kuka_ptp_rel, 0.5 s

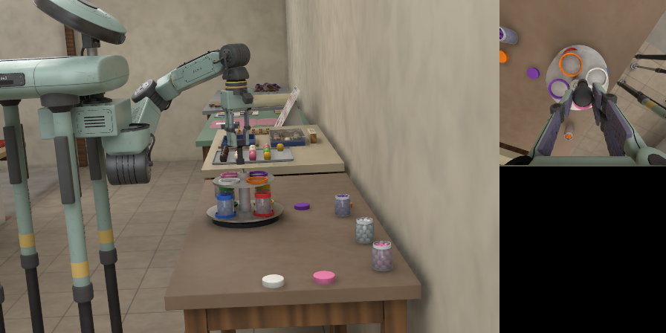R joints -92 111 56 117 -127 -107 -155, 527 145 248, 0 0 -100, -89 -46 1, 32. Torso joints 619. Base. Camera 599 -1694 539, -2 98 -20, 100 1 -5

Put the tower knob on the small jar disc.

PTP_REL {A1 -2.25, A2 0.57, A3 2.45, A4 -0.57, A5 0.82, A6 2.01, A7 0.65}
GRIP(0.9)
